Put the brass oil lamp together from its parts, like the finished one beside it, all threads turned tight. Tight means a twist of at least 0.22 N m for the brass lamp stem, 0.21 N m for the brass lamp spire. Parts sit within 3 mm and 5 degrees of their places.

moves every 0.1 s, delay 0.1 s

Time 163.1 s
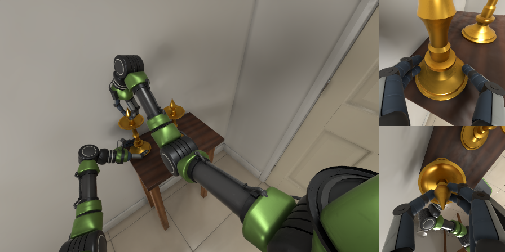C543 R435608388500600500590499456021t500480644i512518646m488518646e495603326 L434662386540546579586511450080t500549645i512454647m488451646e428644270

hold
hold
hold
R501497499
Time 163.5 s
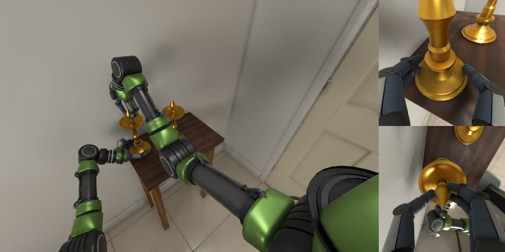C543 R434608388500600500586500449021t500480645i512518646m488518646e494604325 L434662385540546579586511450080t500549645i512454647m488451646e428644270

Rt500519493i500486495m500486495
Rt500506498i500495499m500495499
Rt500499500i500501500m500501500
R501497499t500498500i500502500m500502500
Rt500498500i500503500m500503500
Rt500497500i500504500m500504500
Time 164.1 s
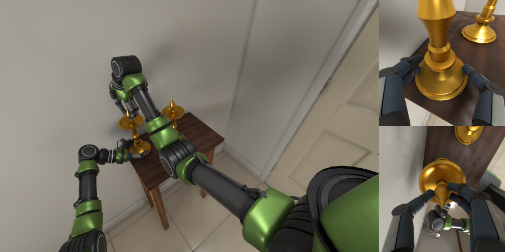C543 R434608388500600500586500449027t500476645i512521647m488521647e494604326 L434662385540546579586511450080t500549645i512454647m488451646e428644270

Rt500490500i500511500m500510500
hold
Rt500495500i500506500
hold
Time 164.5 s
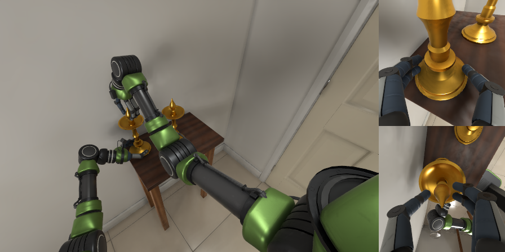C543 R434607388500600500586500448045t500468645i512530647m488530647e494604326 L434662386540546579586511450080t500549645i512454647m488451646e428644270

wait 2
R501498500t500496500i500505500m500505500
R501492500t500487500i500513500m500513500 L500501498
R501482500t500481500i500519500m500519500 L499496496t500500501m500502500
R501470499 L494484485t500501500i500498499m500501500
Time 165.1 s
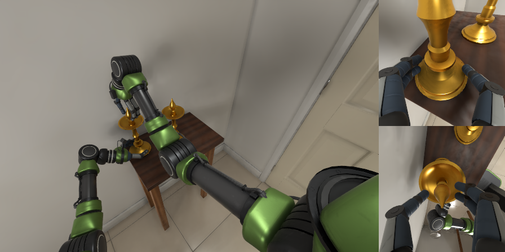C543 R434607388500600500586500448061t500460645i512538647m488538647e494602326 L434662386540546579586511450080t500549645i512454647m488451646e428644270

R501460498501499500500 L487473472t500503500i500495499m500498500
R504455494505495502500t500497500 L480465459t500504500i500494500m500496501
R508455490511489505500 L477466452t500504500i500495500m500496500
R514465484519483509500 L477472452
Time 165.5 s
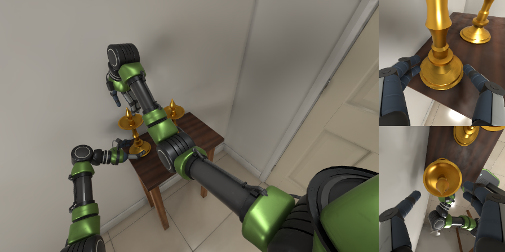C543 R435595387499600502587502450084t500449645i512550647m488550647e493597327 L430654377539547579586511451086t500552646i512449647m488448647e427647263

R520477479526478512500 L479478457
R525488474532475514500 L484484465
R529494470535473516500 L488488474
R531496467537473516500 L493492483
